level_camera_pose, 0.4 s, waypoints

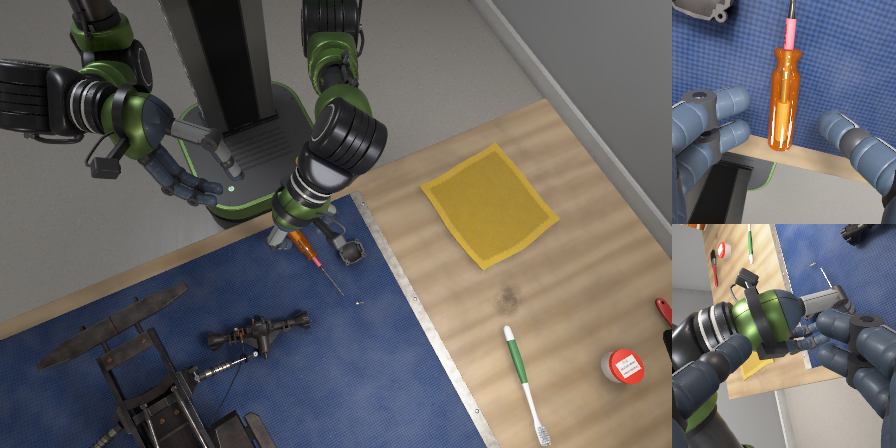R -119 494 247, 75 56 -35, -63 77 -14, 40, tips 0 -29 145, 12 28 147, -12 28 147. L -15 662 240, -1 100 -1, -79 -1 -62, 42, tips 0 30 145, 12 -29 146, -12 -28 147. Camera 722, 6 93 36, 100 -6 0
R470624312575556465437577486040t500500500i500500500m500500500 L496665310499600499421499438042t500500500i500500500m500500500

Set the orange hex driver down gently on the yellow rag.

R470624312576556466437577486039 L496670310499600499421499439030t500490498i500507498m500508498
